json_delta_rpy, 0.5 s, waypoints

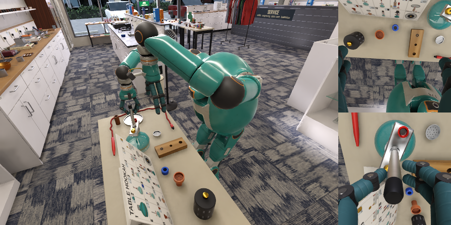R 528 -103 289, 1 0 -100, -100 -7 -1, 22, tips 0 -20 146, 12 19 147, -12 19 146. L 463 170 494, 0 0 -100, 0 -100 0, 126, tips 0 75 145, 12 -74 147, -12 -74 147. Base. Camera 614 698 818, -30 -76 -58, -92 40 -4

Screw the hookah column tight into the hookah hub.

{"right": {"position": {"x": -0.2, "y": 0.2, "z": -0.4}, "rotation": {"roll": -0.3, "pitch": -0.3, "yaw": 29.7}, "grip": 0.10, "thumb": {"thumb_x": 0.0, "thumb_y": 0.8, "thumb_z": 0.0}, "index": {"index_x": 0.0, "index_y": -4.2, "index_z": 0.3}, "middle": {"middle_x": 0.0, "middle_y": -9.0, "middle_z": 0.0}}, "left": {"position": {"x": 0.0, "y": -0.1, "z": 0.0}, "rotation": {"roll": 0.1, "pitch": -0.2, "yaw": 0.0}}, "base": {"forward": -0.2, "left": -0.1, "turn_left": 0.0}}
